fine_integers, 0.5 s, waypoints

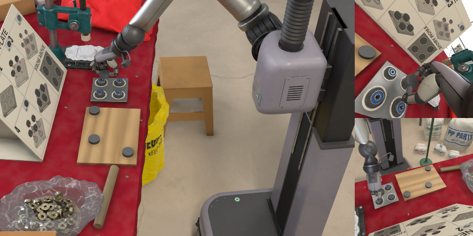R 552 -274 62, 0 0 -100, 94 -35 0, 19, tips 14 18 90, 14 60 91, 5 38 53, -9 36 48. Base. Camera 586 1229 1322, -13 -71 -70, -99 14 4
55181,-27370,6234,-25757,-17936,41,1877,1354,1759,9044,1390,6000,9116,538,3792,5299,-858,3568,4758,0,0,0

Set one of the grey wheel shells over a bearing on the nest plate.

56366,-29567,4963,-25932,-17809,58,363,1366,2325,8848,1435,5308,8911,540,3799,5299,-856,3571,4749,0,-4,0
